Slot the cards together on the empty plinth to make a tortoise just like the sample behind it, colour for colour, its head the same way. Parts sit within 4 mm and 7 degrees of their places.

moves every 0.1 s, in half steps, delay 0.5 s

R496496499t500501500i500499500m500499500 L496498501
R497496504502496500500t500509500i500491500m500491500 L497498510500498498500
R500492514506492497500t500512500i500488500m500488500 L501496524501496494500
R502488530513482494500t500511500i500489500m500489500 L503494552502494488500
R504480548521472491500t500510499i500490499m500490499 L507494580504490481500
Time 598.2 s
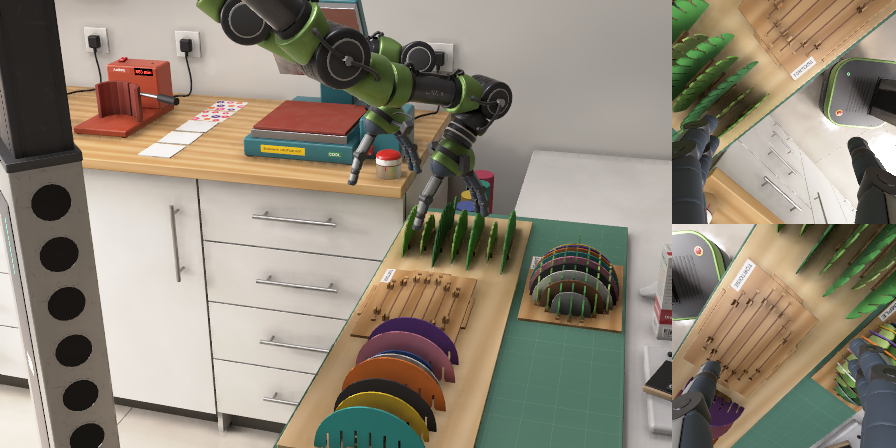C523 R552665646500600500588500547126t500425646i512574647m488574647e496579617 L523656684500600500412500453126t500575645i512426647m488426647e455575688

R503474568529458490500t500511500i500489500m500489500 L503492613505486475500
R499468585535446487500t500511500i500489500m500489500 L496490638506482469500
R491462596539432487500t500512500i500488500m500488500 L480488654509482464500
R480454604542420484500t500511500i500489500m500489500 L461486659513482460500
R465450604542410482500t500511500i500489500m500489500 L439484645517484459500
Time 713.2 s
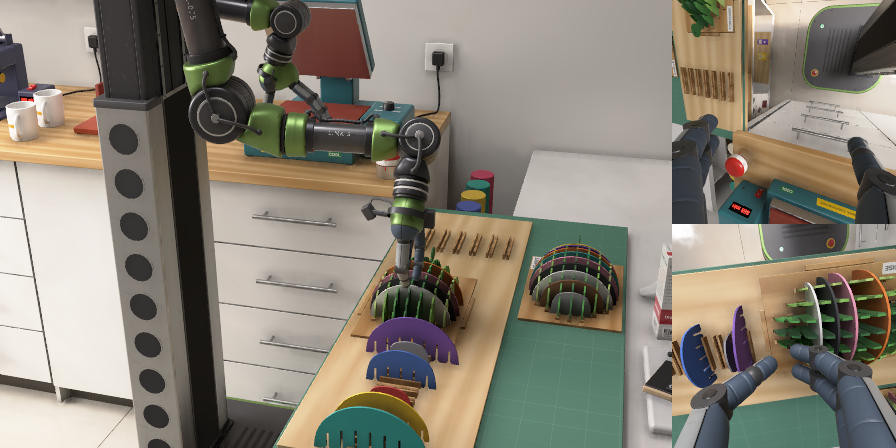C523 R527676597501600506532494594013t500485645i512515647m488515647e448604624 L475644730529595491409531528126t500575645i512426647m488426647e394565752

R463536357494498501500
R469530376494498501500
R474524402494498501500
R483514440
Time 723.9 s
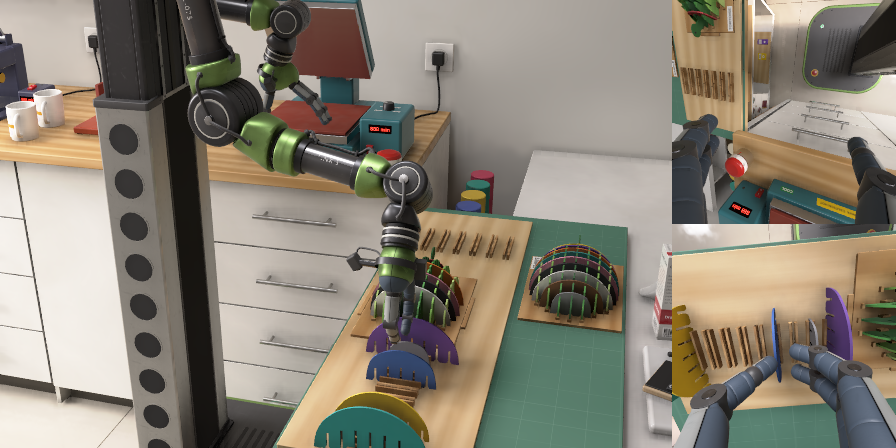C523 R521684567500600501530499596012t500485645i512514646m488514646e451603619 L475644730529595491409531528126t500575645i512426647m488426647e394565752

R500502500
R499514502
R499528502497500500500
R499536502
R499536502
R499526502
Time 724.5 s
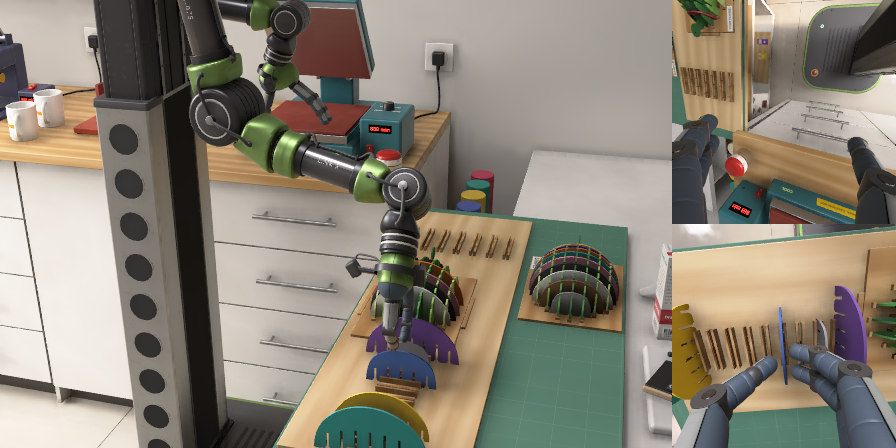C523 R521685567500600501530499596012t500485645i512514646m488514646e452603619 L475644730529595491409531528126t500575645i512426647m488426647e394565752

hold
hold
hold
hold
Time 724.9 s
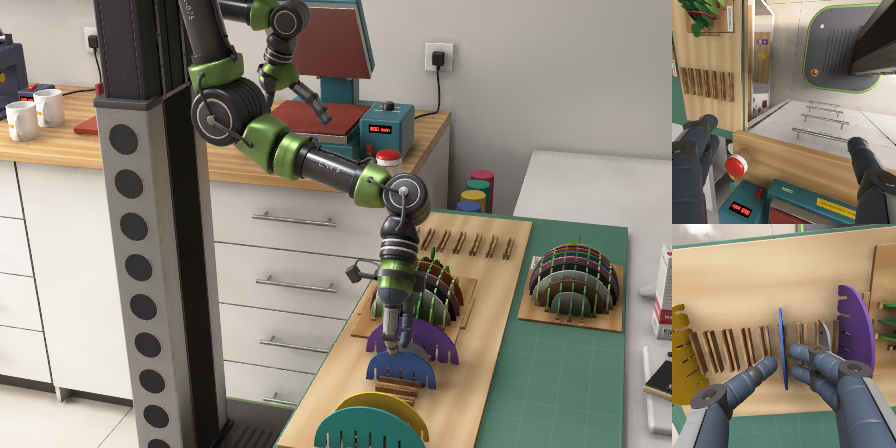C523 R521689567500600500530500596012t500485645i512514646m488514646e453603618 L475644730529595491409531528126t500575645i512426647m488426647e394565752

R498498499t500504500i500496500m500496500
hold
R500500497i500496500m500496500
Rt500504500i500495500m500496500
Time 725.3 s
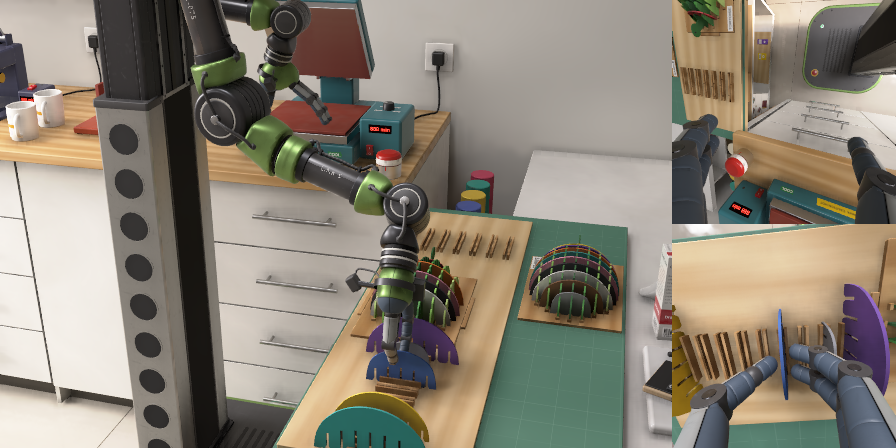C523 R521691567500600499530501596012t500485645i512514646m488514646e454603618 L475644730529595491409531528126t500575645i512426647m488426647e394565752

Ri500495500m500496500
R500496500t500504500i500495500m500496500
R499484502t500499500i500499500m500495500
R499468502t500506497i500495497m500496498
R499440502t500513494i500490495m500491496
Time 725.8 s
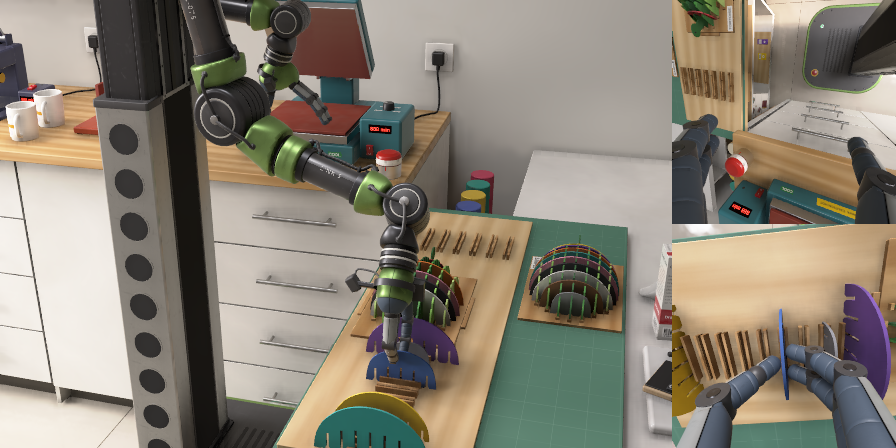C523 R520692566500600499530501596004t500489645i512510646m488510646e454603618 L475644730529595491409531528126t500575645i512426647m488426647e394565752

R500416507t500519490i500486493m500488493
R505396526t500517491i500487494
R510394553503500500500m500487494
R519414587i500486494m500487494
